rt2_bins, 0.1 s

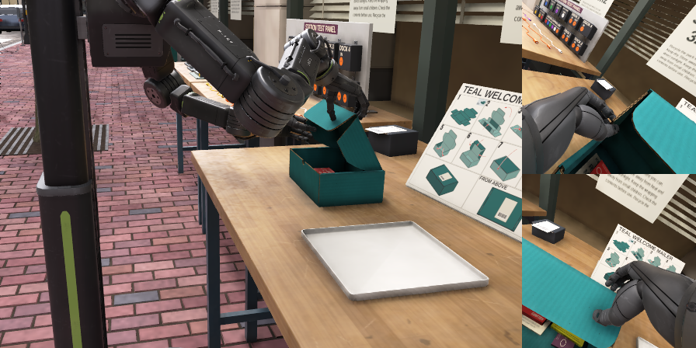R 523 -68 1007, 15 24 -96, 99 -4 14, 43, tips 13 11 104, 17 68 105, 3 67 105, -11 67 102, -23 69 92. L 513 121 935, 83 -52 -21, -53 -85 -1, 1, tips 13 -31 105, 18 -45 105, 2 -45 106, -11 -42 102, -23 -43 91. Base. Camera 22 -1236 1236, 24 93 -29, 97 -24 1

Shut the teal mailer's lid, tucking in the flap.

0 130 128 125 126 130 129 166 128 132 127 128 126 128 128 127 128 128 126 128 128 126 128 128 128 128 128 128 128 254 128 128 128 128 128 128 128 128 128 128 128 128 128 128 128 128 128 128
